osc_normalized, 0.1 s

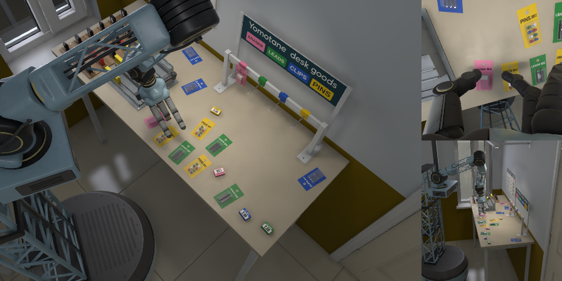R 492 187 911, 20 -8 -98, 10 -99 10, 43, tips 0 -34 176, 30 123 158, 0 32 178, -30 124 157. Base. Camera 303 -620 2087, 23 45 -86, 92 -39 4

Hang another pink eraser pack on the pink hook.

[-0.081, 0.012, -0.010, 0.014, 0.084, 0.003, 0.43, 0.000, 0.000, 0.000, 0.000, 0.000, 0.000, 0.000, 0.000, 0.000, 0.000, 0.000, 0.000, 0.000, 0.000, 0.000]
